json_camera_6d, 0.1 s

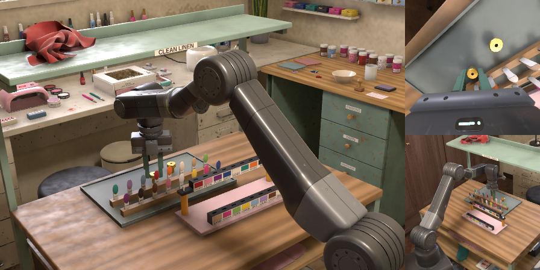R -137 107 1454, 3 92 40, 99 -6 8, 26. Base. Camera 706, -3 -92 -39
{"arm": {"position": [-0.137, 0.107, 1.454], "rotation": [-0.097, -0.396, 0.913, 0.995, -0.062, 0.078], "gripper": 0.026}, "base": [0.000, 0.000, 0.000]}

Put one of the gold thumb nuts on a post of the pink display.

{"arm": {"position": [-0.137, 0.101, 1.452], "rotation": [-0.097, -0.396, 0.913, 0.995, -0.061, 0.079], "gripper": 0.016}, "base": [0.000, 0.000, 0.000]}
